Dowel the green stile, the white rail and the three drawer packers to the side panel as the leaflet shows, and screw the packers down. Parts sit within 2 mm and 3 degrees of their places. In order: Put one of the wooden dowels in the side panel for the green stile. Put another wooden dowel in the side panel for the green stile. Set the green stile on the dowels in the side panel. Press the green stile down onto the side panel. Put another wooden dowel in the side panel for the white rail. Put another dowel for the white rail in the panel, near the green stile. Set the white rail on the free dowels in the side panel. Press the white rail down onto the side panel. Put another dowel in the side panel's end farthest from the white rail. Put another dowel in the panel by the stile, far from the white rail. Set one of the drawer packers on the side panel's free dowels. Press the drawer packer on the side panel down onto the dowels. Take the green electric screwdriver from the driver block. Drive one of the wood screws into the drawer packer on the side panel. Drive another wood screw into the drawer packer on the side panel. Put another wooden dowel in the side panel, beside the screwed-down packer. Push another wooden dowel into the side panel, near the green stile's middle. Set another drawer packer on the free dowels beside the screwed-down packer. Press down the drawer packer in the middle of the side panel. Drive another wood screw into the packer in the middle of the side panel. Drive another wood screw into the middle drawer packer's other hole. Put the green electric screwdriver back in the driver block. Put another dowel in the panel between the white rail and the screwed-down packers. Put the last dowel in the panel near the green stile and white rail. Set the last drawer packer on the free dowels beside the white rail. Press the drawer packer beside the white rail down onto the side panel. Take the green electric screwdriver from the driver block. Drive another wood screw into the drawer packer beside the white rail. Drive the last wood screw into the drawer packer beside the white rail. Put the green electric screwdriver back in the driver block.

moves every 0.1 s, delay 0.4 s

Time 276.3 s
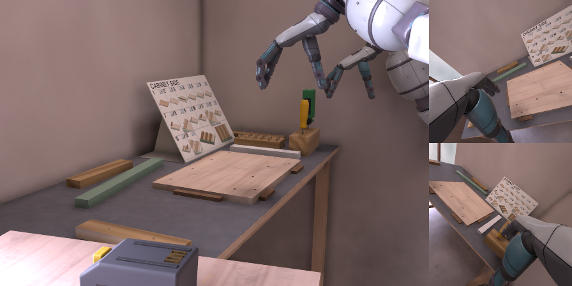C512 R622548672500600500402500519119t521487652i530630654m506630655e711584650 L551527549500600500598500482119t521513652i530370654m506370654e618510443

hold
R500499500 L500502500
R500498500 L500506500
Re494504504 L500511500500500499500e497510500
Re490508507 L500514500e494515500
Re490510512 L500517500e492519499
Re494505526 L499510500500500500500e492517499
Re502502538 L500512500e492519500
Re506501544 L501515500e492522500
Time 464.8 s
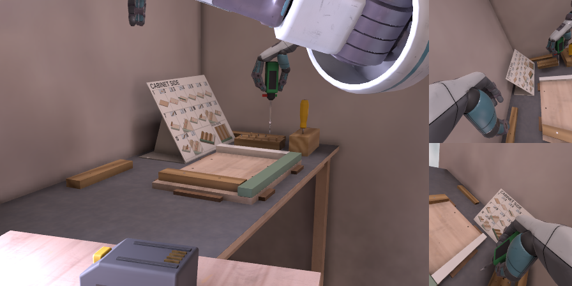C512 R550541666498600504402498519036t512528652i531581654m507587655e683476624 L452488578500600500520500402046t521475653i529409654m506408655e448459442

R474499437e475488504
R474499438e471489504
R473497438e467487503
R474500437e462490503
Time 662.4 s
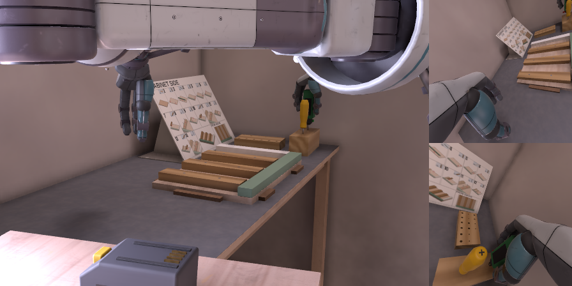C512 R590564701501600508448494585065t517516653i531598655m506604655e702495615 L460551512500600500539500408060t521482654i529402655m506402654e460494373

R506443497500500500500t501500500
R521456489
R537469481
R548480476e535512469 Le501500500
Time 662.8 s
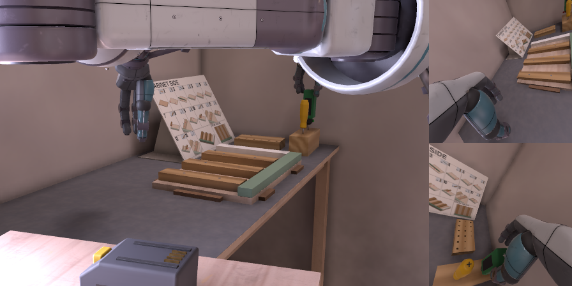C512 R590544701500600507448494585067t521515653i530601655m506604655e703493615 L460550512500600500539500408060t521482654i529402655m506402654e460494373

R552485474e535517466
R554489473e536521462 Le501501500
R551492475e534519462
R533505483
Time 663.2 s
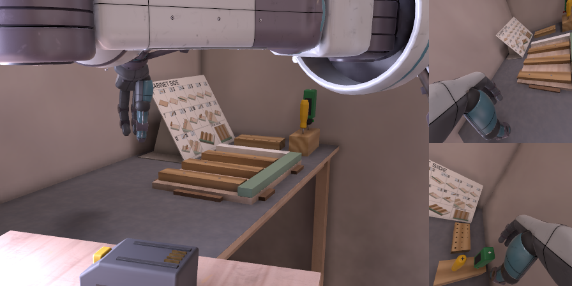C512 R600527695500600508448494585066t521515653i530601655m506602655e709493610 L460551512500600500539500408060t521482654i529402655m506402654e460494373

R517519491
R504513498
hold
R500501500
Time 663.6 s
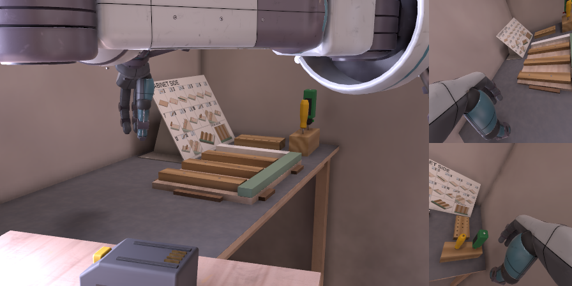C512 R621523685500600508448493585066t521515653i530601655m506602655e723500595 L460550512500600500539500408060t521482654i529402655m506402654e460494373

hold
hold
hold
hold
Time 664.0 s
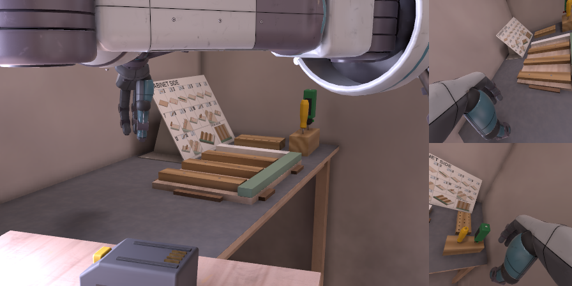C512 R623528684500600507448494585066t521515653i530601655m506602655e727502591 L460551512500600500539500408060t521482654i529402655m506402654e460494373

hold
hold
hold
hold
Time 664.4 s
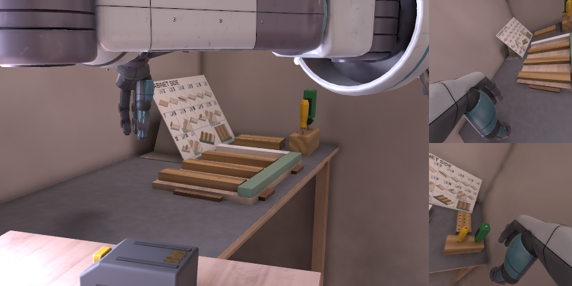C512 R624528684501600507448494585066t521515653i530601655m506602655e727502590 L460550512500600500539500408060t521482654i529402655m506402654e460494373

hold
hold
hold
hold
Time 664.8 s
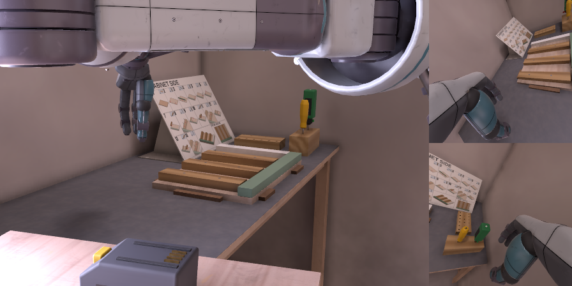C512 R624528684501600507448494585066t521515653i530601655m506602655e727502591 L460550512500600500539500408060t521482654i529402655m506402654e460494373

hold
hold
hold
hold
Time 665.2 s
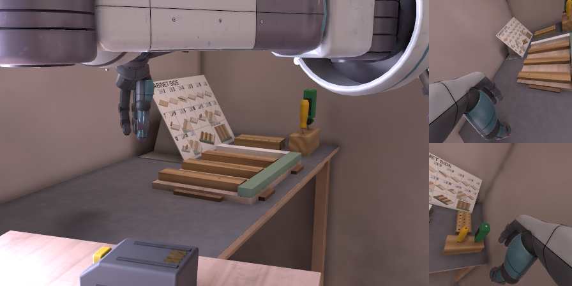C512 R624528684501600507448494585066t521515653i530601655m506602655e727502591 L460551512500600500539500408060t521482654i529402655m506402654e460494373

done
